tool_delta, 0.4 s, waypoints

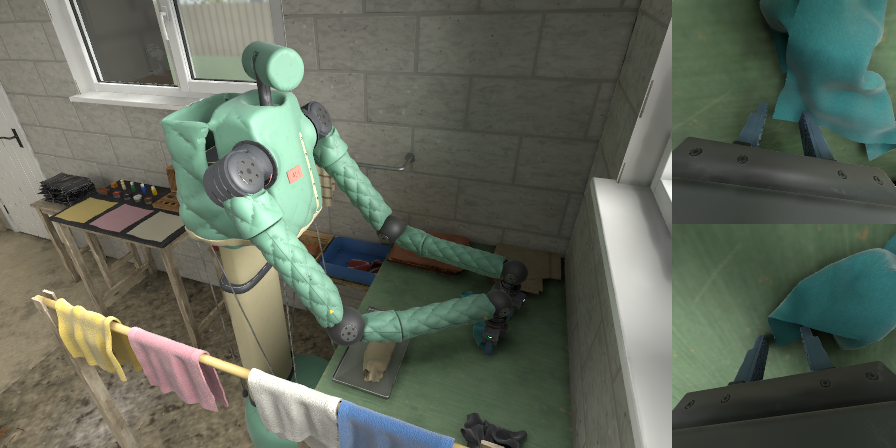R 472 1154 993, 2 100 4, 46 -4 89, 44. L 569 1155 1144, -3 100 3, -75 -4 66, 42. Base. Camera 1974, -3 53 85, 100 6 0

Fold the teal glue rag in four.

R500500507 L500500507500500500500 B500500500
